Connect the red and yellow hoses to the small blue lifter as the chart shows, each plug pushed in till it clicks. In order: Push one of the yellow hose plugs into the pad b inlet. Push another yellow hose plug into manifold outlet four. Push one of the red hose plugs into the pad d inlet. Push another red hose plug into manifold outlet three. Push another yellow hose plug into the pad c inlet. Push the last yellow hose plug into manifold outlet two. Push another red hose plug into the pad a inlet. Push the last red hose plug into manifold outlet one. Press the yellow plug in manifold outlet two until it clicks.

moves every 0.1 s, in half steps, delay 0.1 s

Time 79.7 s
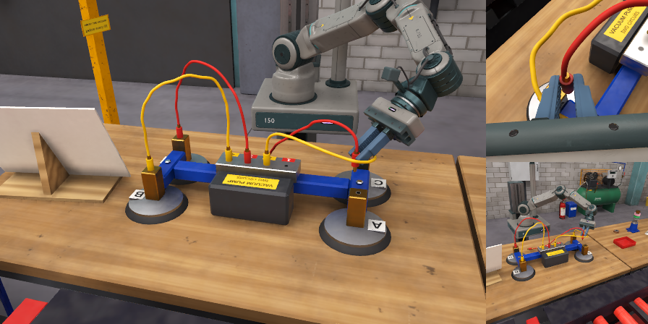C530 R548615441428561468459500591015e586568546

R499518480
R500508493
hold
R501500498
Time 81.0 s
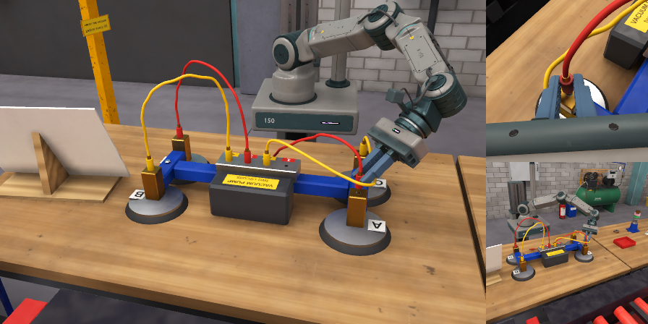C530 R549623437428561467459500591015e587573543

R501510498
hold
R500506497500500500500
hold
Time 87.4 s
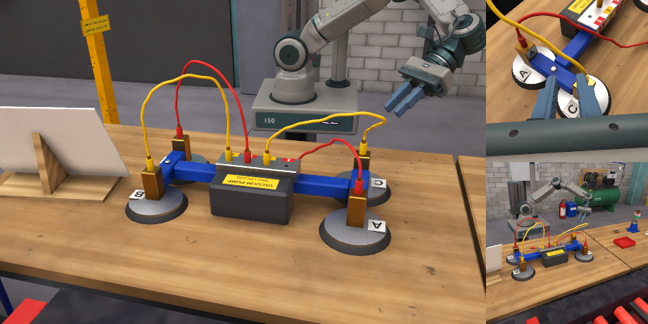C530 R574603477428561467459500591022e602549582

R502500501
hold
hold
hold
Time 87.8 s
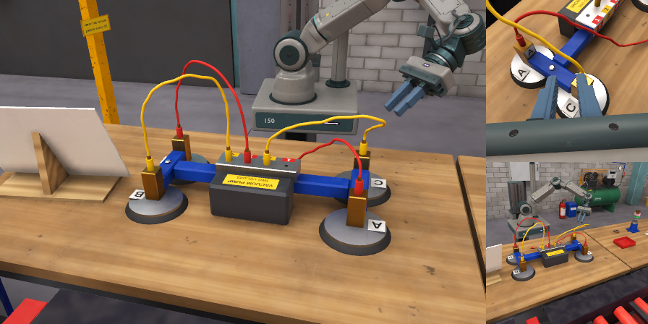C530 R574603478428561467459500591022e603549582

R488496514507494497504
R474492531515488496511
R455490551523482492500
R447492563528476491509
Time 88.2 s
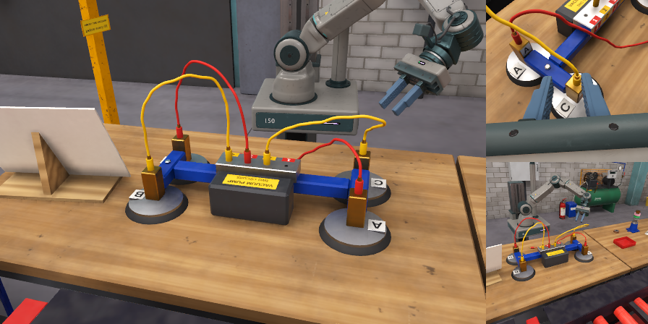C530 R570602482431565468453495588033e597541587

R438492571534470490500e410406549
R433492578536466491507e391406548
R431496578536464491500e380416546
R429498577537462492505
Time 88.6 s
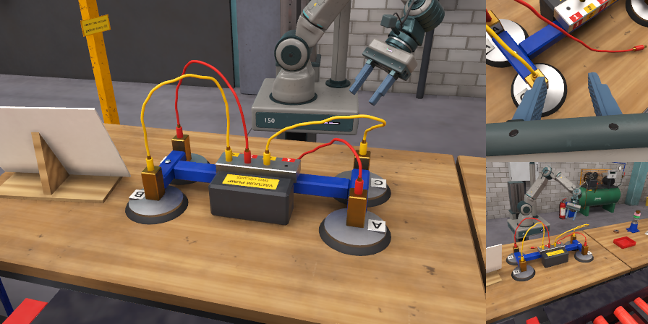C530 R557600497443577470434479572049e576522597

R425502572539460493500
R421504567541460494500
R422508560539458496500
R422514556539456496500
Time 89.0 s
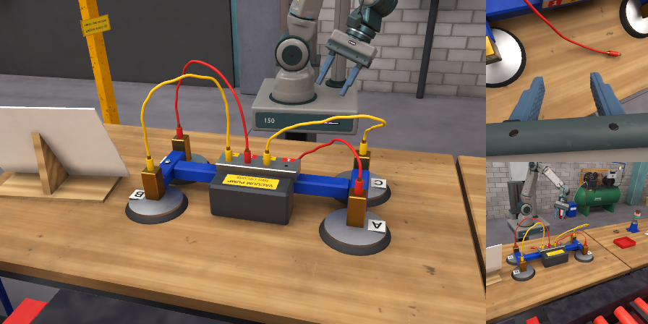C530 R541601512455587478415466541054e549512604

R420520549541456497500
R417526539541456497503
R418534530541454497500
R418540523541454497500e536508466
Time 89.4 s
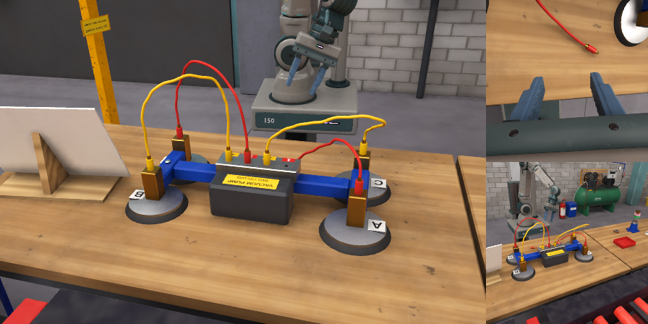C530 R523606522463592491407462500057e540511604

R420548513541456497500e561518437
R420554503541458497500e563528410
R424560493541460497500e549538391
R426566490541462497500
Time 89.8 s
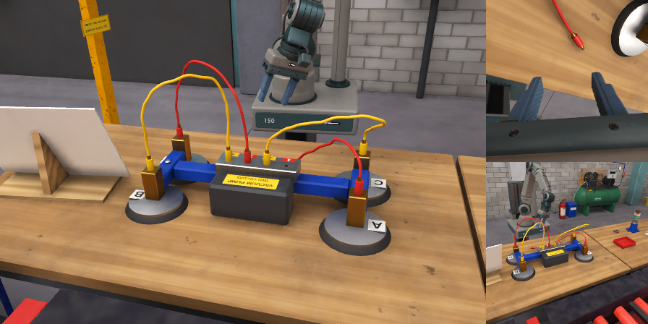C530 R506617524465593508413471460057e552516587

R432576489542464495500e532562374
R442580492541466494500e535578373
R459576496535472495500e537580391
R474566499527478497500e531572417
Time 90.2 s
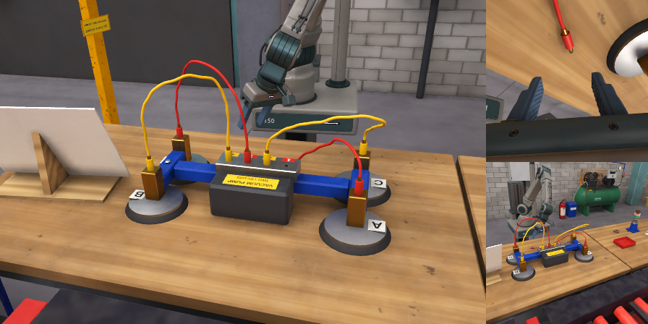C530 R493633522464589527426490433057e559532561

R487550501518486498500e523554446
R494532501511492498500e516536467
R499516502
hold
